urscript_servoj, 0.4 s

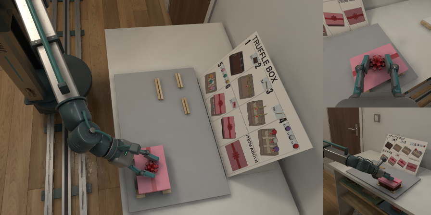R joints 73 81 171 170 -125 52 -75, 461 -831 88, 78 -33 -54, -39 -92 1, 40. Torso joints 642. Camera 388 -1014 837, 17 45 -88, 98 -18 9
servoj([1.2705, 1.4179, 0.171, 0.170, -2.1792, 0.9037, -1.3022])
rq_move(148)
set_torso([0.642])

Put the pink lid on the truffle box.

servoj([1.2704, 1.4026, 0.173, 0.171, -2.1696, 0.8952, -1.3177])
rq_move(252)
